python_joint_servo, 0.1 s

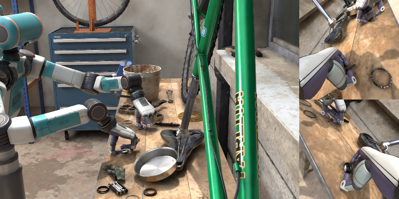R joints 62 66 -48 101 74 -59 3, 604 -322 -3, 1 0 -100, 91 42 1, 21, tips 16 20 105, 17 76 105, 6 36 86, -9 31 78, -18 32 70. L joints 79 10 -60 72 59 -68 0, 669 -90 -3, 0 0 -100, -61 79 0, 4, tips 17 -31 104, 18 -65 105, 6 -36 86, -9 -31 78, -19 -32 70. Torso joints 202. Camera 720 -1624 607, -1 96 -29, 100 1 -2
right.servo_j([1.086, 1.157, -0.838, 1.754, 1.289, -1.027, 0.050])
right.gripper.move(0.021)
right.move_thumb(0.016, 0.020, 0.105)
right.move_index(0.017, 0.076, 0.105)
right.move_middle(0.006, 0.036, 0.086)
right.move_ring(-0.009, 0.031, 0.078)
right.move_little(-0.018, 0.032, 0.070)
left.servo_j([1.375, 0.176, -1.046, 1.264, 1.032, -1.185, -0.007])
left.gripper.move(0.004)
left.move_thumb(0.017, -0.031, 0.104)
left.move_index(0.018, -0.065, 0.105)
left.move_middle(0.006, -0.036, 0.086)
left.move_ring(-0.009, -0.031, 0.078)
left.move_little(-0.019, -0.032, 0.070)
torso.move(0.202)

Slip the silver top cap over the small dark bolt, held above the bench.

right.servo_j([1.082, 1.157, -0.839, 1.756, 1.288, -1.020, 0.052])
right.gripper.move(0.015)
right.move_thumb(0.017, 0.024, 0.104)
right.move_index(0.018, 0.071, 0.105)
right.move_ring(-0.009, 0.031, 0.077)
right.move_little(-0.018, 0.032, 0.071)
left.servo_j([1.376, 0.177, -1.047, 1.264, 1.032, -1.188, -0.006])
left.gripper.move(0.000)
left.move_thumb(0.017, -0.034, 0.104)
left.move_index(0.019, -0.060, 0.104)
left.move_middle(0.006, -0.037, 0.087)
left.move_little(-0.018, -0.033, 0.070)
